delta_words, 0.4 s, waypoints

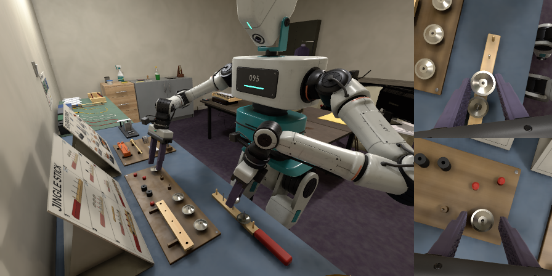R -237 458 763, -22 95 -20, -67 0 74, 58. L 82 443 516, -27 94 19, 58 0 81, 44. Base. Camera 1283, -1 40 92, 100 1 0

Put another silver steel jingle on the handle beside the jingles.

R down 17 tipaway 0 close 24 L down 22 close 10 B500500500
